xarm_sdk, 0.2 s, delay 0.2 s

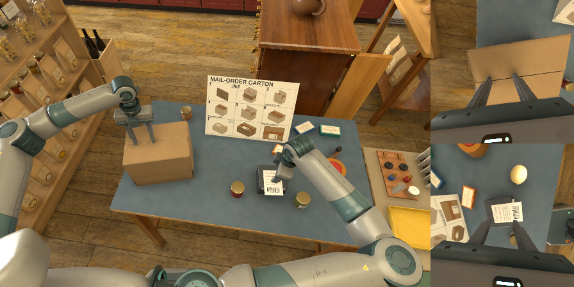R 500 -526 164, 21 3 -98, -91 37 -18, 60. L 635 3 218, -8 -1 -100, 12 -99 0, 60. Base. Camera 53 -287 1029, 57 0 -82, -2 -100 -2
right.set_servo_cartesian([499.6, -526.4, 164.2, -169.5, 6.1, -111.0])
right.set_gripper_position(397)
left.set_servo_cartesian([634.8, 2.8, 217.6, -179.9, 4.9, 6.8])
left.set_gripper_position(398)
base.move(0.0, 0.0, 0.0)

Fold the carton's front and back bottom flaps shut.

right.set_servo_cartesian([489.0, -647.7, 131.0, -176.0, 5.8, -139.4])
left.set_servo_cartesian([635.0, 2.0, 214.2, -179.9, 5.0, 6.8])
left.set_gripper_position(399)
base.move(-0.1, -0.2, 0.0)
